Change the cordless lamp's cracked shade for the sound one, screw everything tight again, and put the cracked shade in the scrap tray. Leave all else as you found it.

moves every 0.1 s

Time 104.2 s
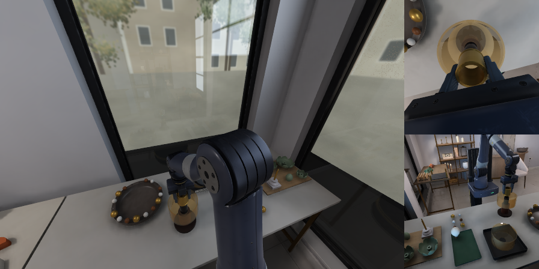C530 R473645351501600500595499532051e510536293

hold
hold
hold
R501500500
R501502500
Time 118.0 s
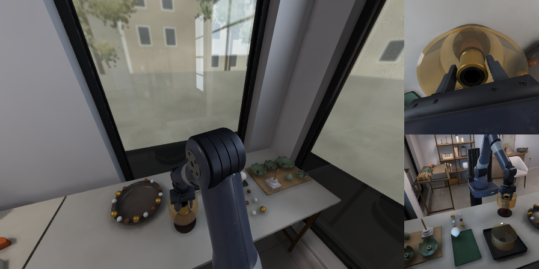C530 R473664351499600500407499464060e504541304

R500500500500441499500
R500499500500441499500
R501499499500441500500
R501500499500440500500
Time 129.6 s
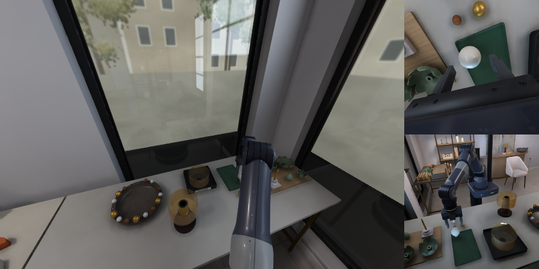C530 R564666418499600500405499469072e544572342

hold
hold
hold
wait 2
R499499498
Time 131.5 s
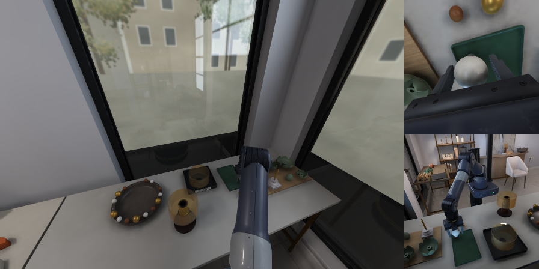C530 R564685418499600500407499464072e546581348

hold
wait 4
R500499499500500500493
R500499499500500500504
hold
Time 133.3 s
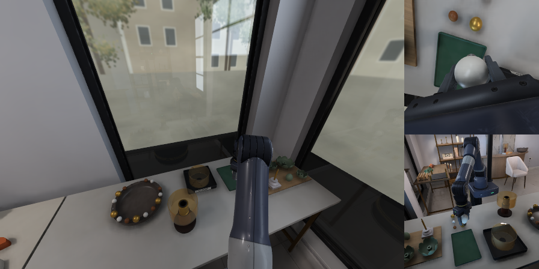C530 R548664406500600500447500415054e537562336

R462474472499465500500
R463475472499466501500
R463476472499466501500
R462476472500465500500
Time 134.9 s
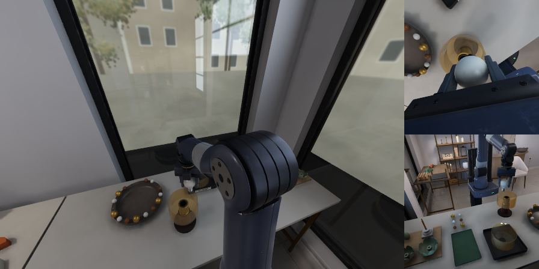C530 R480630356501600500600499497054e515534289

R470521478500467500500
R482526487500474501500
R494523495500483501500
R500514499500492500500
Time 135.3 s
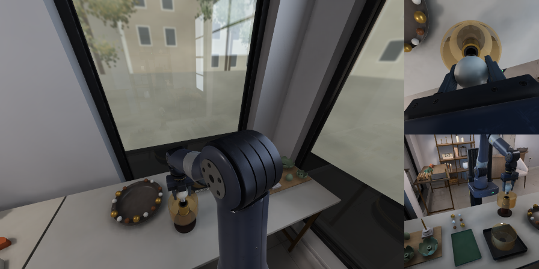C530 R473640351501600500595499532054e512535290

hold
R501500500500500500500
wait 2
R501501501
R501503501
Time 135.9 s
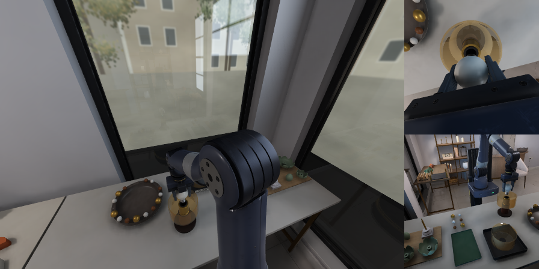C530 R473641351501600500595499532054e511535291

R500504501
R500504501
R501504500
R501504499
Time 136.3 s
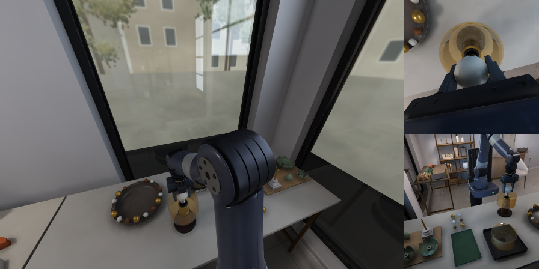C530 R473643352501600500595499532054e510536292

R501504500
R501504500
R501504500
R501504500
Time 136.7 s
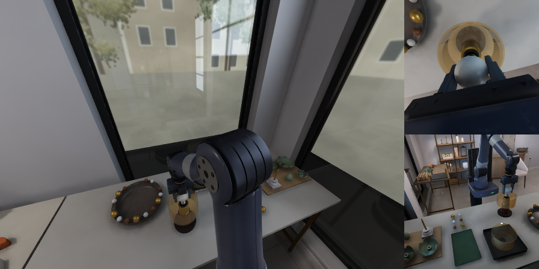C530 R473645352501600500595499532054e510536293

R500505500
R500504499
R501502499
R501500500
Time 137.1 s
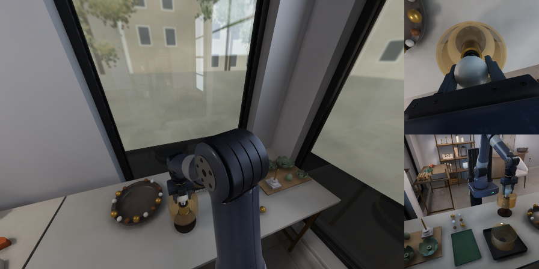C530 R473647351501600500595499532054e509536294

hold
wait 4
R502500500
hold
hold
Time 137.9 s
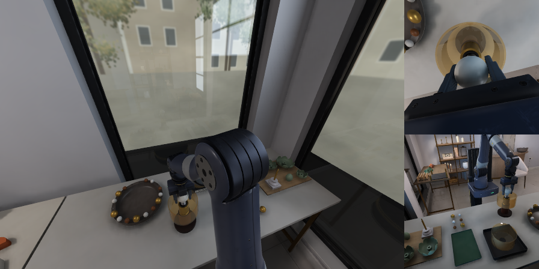C530 R473647352501600500595499532054e509536294

hold
R501503500
R501506500
R501508500
R501507500500504500500
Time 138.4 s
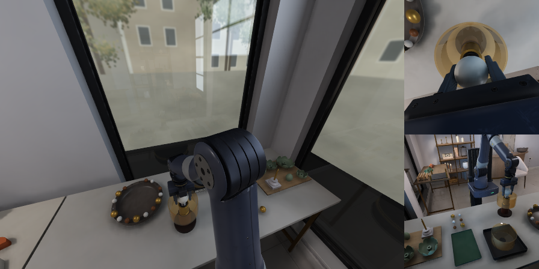C530 R473649352501600500595499532054e508537295

R501504500500525500500
R501501500500547500500
R501501500500557501500
R501501500500559501500
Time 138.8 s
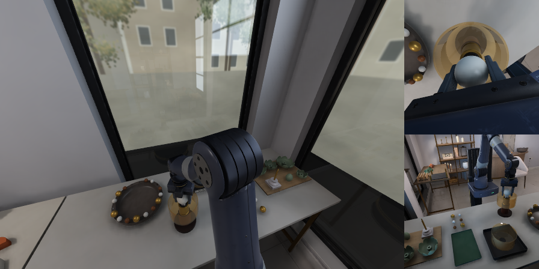C530 R473650352501600500597499475054e508537296

R501501500500560501500
R501501500501559501500
R501501500501559501500
R501501500501559501500
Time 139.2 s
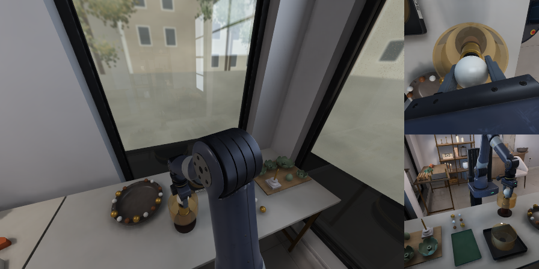C530 R473650352501600498540498409054e508537297

R501501500501560501500
R501501500502559501500
R501501501502560500500
R501501501501559500500
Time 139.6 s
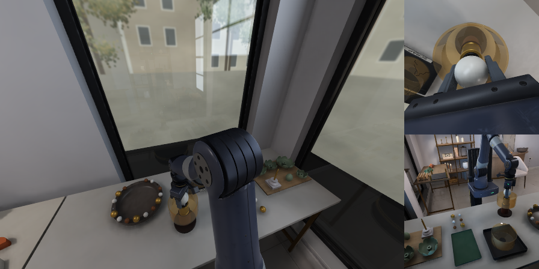C530 R473651352499600498454498411054e508537297

R501501501502560500500
R501501501501560500500
R502501500501559499500
R502501500501559499500
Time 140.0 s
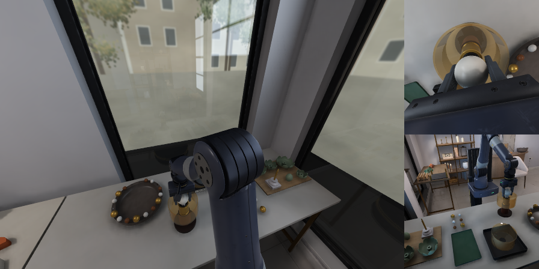C530 R473651352498600500405498470054e508537296

R502501500500560499500
R502501500500559500500
R502501500500560500500
R502501500500559500500
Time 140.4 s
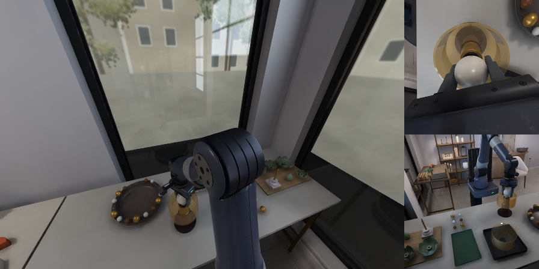C530 R473651352499600501424499565054e508537296

R502501500500559500500
R501501500500559500500
R501501500500559501500
R501501500500560501500
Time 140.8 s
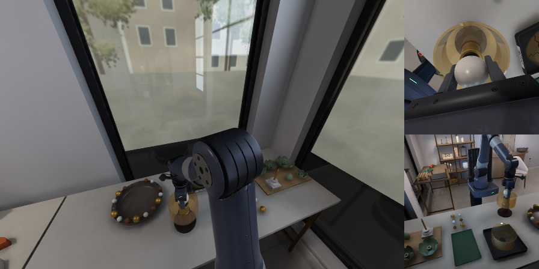C530 R473651352500600501503499600054e508537296

R501501500500560500500
R502501500500555500500
R502501500501535500500
R501501500501512500500
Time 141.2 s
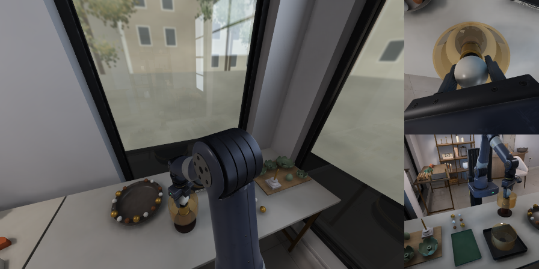C530 R473651352501600500568500573054e508537296

hold
hold
R501500500500500500500
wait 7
R501499500500500500510
R501500500500500500509
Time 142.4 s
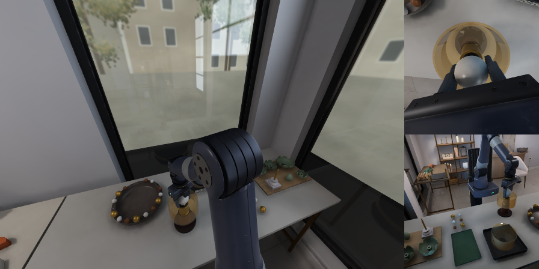C530 R473651352501600500571499570058e508537296

hold
hold
hold
R501499500500485500500
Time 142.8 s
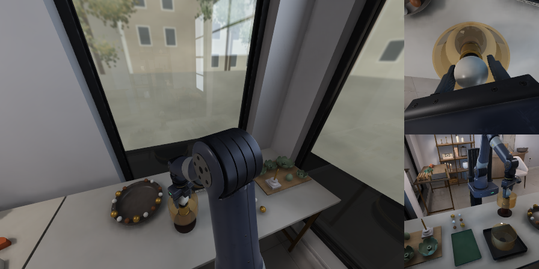C530 R473651352501600500569499572063e508537296

R501500500500460500500
R501501500500445500500
R501500500500441500500
R501500500500441500500
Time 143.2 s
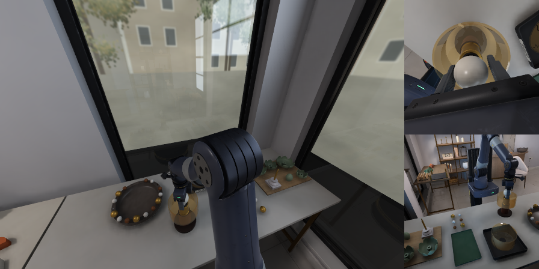C530 R473651352500600501495499600063e508537296

R500500499500441499500
R500500499500441499500
R501499500500442500500
R501499500499440500500
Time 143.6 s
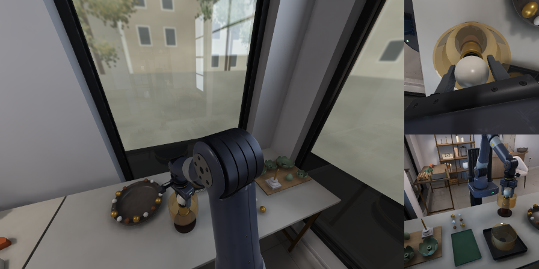C530 R473651352499600501419499558063e508537296

R501499499499441500500
R500500499500442500500
R501500500500441500500
R501500500500441499500
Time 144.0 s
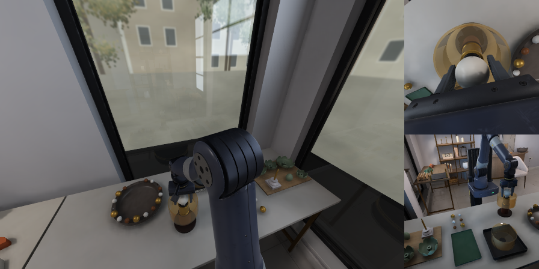C530 R473651352499600500404499473063e508537296

R501499500500441499500
R500499499500441500500
R500499499500441500500
R501500500500441500500
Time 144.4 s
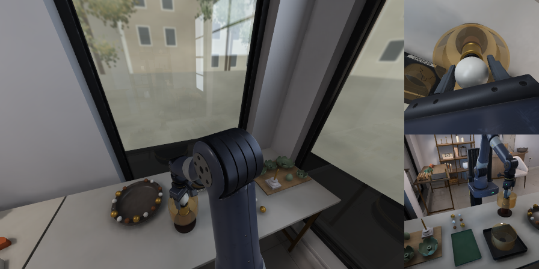C530 R473651352499600500462499407063e508537296

R501500500500441500500
R501499500500442499500
R501499499500442499500
R500500499500441500500
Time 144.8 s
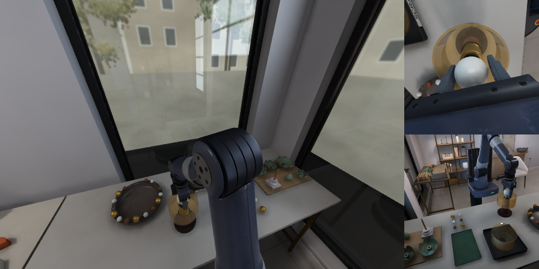C530 R473651352500600499548499412063e508537297

R501500500500441500500
R501499500500441499500
R501499500500441499500
R500500500500440500500
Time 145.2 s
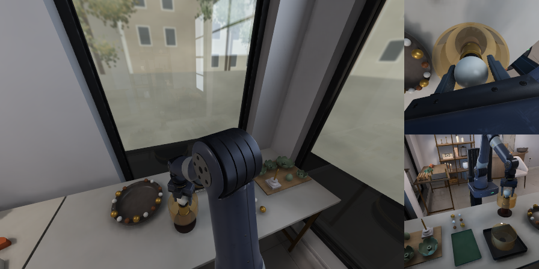C530 R473651352501600500599499484063e508537297

R501500500500442500486
R501499499500458500500
R501499499500480500500
hold
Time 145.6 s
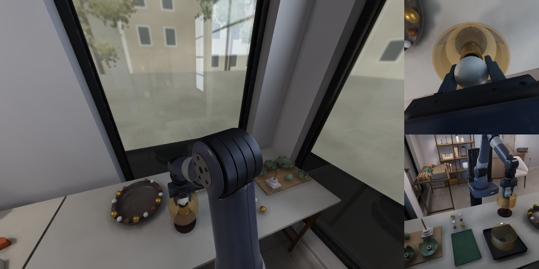C530 R473651352501600500594499533054e508537296

hold
R501499499500516500493
R501500499500540500504
R501500499500555500500
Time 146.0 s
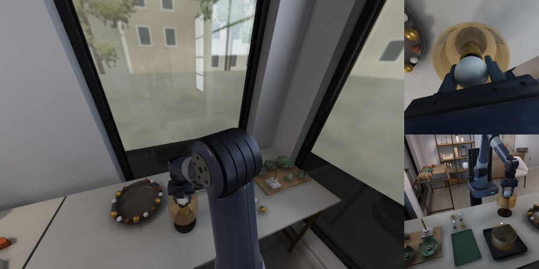C530 R473651352501600500600499494054e508537297

R501500499500559501500
R501500499500558501500
R501500499500559501500
R501500499501559501500
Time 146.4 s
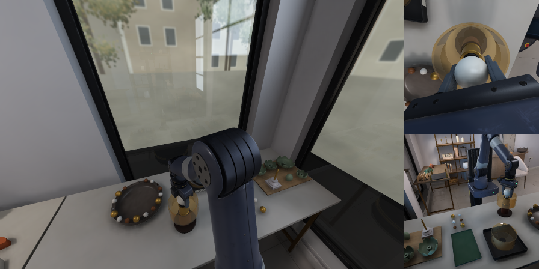C530 R473652352501600499558499419054e508538297

R501500499501560501500
R501500500501559501500
R501500500501559501500
R501500500501560500500
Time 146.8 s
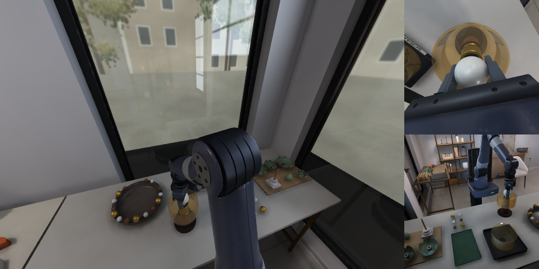C530 R473652352500600498484498401054e508538297

R501500500501560500500
R501500500502558500500
R501500500501558500500
R501500500501559500500
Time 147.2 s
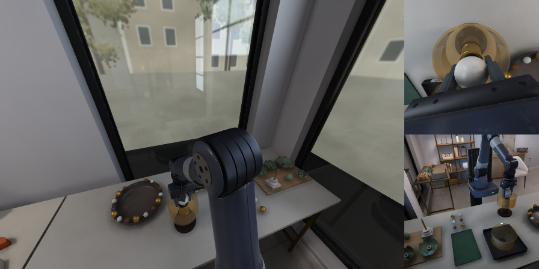C530 R473652352498600499408498462054e508537297

R502500500501559499500
R502500499501559499500
R502500499500559500500
R501500499500559500500
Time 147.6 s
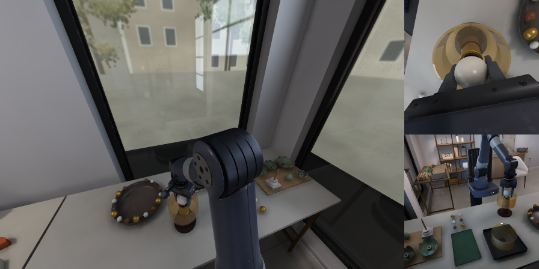C530 R473652352499600501412499548054e508537296

R501500499500559500500
R501500499500559500500
R501500499500558500500
R501500499500559501500
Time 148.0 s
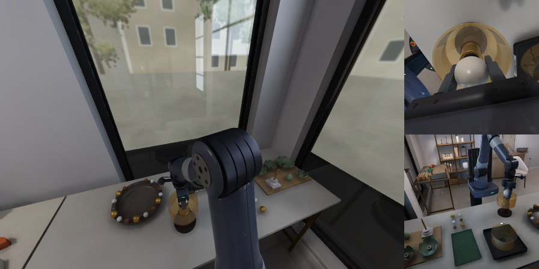C530 R473652352500600501483499599054e508537297

R501500499500559501500
R501500499500560500500
R501500499501559500500
R501500499501543500500
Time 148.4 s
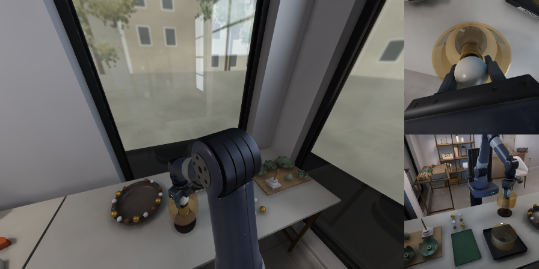C530 R473652352501600500565499576054e508538297

R501499499500519500500
hold
hold
R501499499501499500510
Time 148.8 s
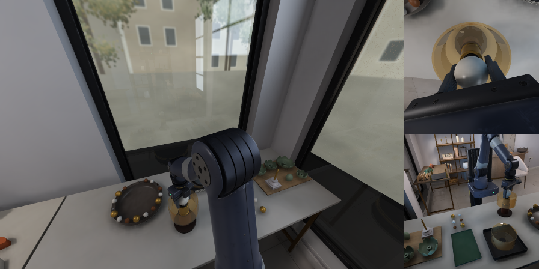C530 R473652352501600500572499570054e508538297

R501499499501499500509
R501499500
hold
R501500500500496500500
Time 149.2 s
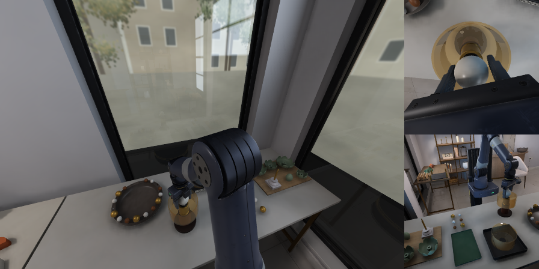C530 R473652352501600501571499571063e508537297

R500500500499479500500
R500500500499462500500
R501499500500456500500
R501499500500454500500
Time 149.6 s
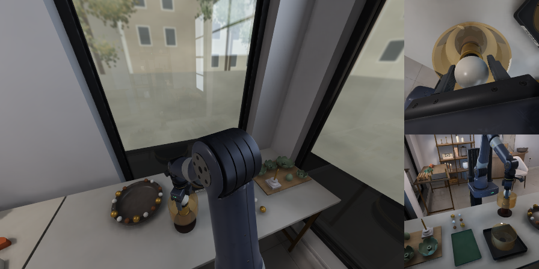C530 R473652352500600501523499597063e508537297

R501500500500455500500
R501500500500454500500
R501499499500454500500
R500499499500458500500
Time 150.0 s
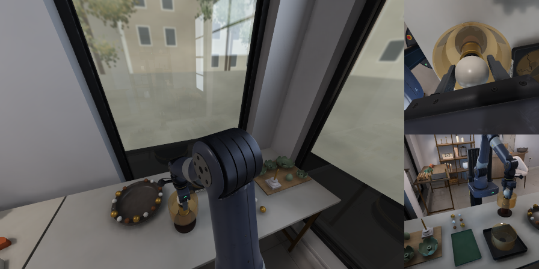C530 R473652352500600501455499589063e508537297

R500500500500476500500
R501500500
hold
R501499499500500500486
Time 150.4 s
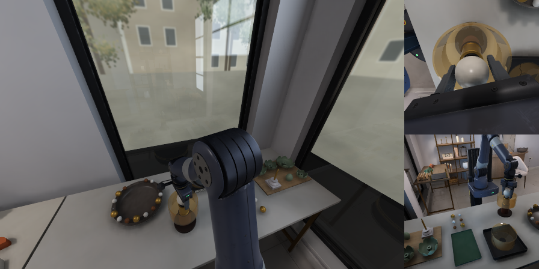C530 R473652352500600501443499582063e508537297

hold
hold
hold
R501500499500505500500
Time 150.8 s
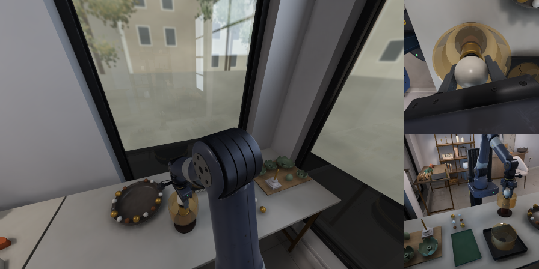C530 R473652352500600501444499583054e508537296

R501500499500525500493
R501500499500542500504
R501500499500544500500
R501500499500538500500
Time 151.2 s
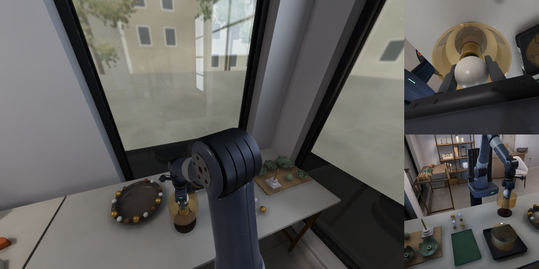C530 R473652352500600501490499599054e508537297

R501500499500532500500
R501500499501527500500
R501500499501522500500
R501500500501517500500
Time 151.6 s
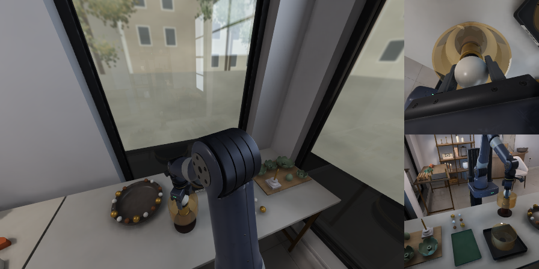C530 R473652352501600500531500595054e508538297

R501500500501510500500
hold
hold
R501500499501501500526
